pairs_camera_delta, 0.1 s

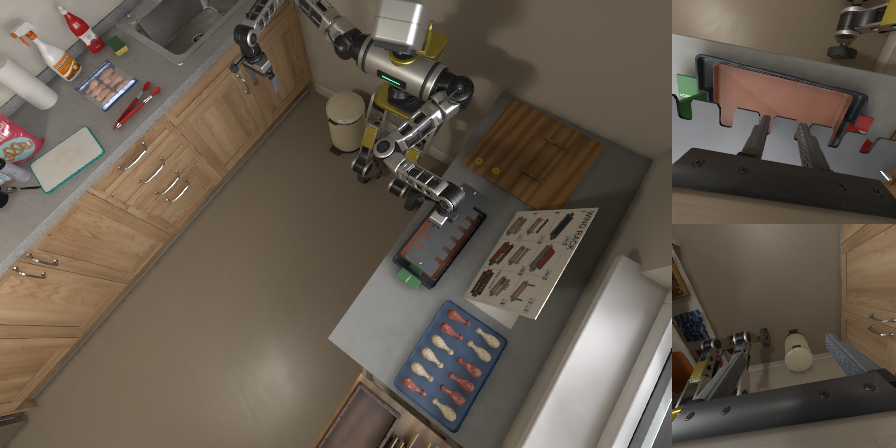R -285 -561 1279, 9 32 94, -81 -53 26, 110. L 369 -13 1165, 11 32 94, 64 -75 18, 38. Base. Camera 1281, -9 -32 -94

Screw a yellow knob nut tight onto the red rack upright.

R: position x=+0 y=+0 z=+0 | L: position x=-2 y=-8 z=-25 rotation rx=-0.1 ry=+0.0 rz=+0.0 | base forward=+0 left=+0 turn_left=+0.0
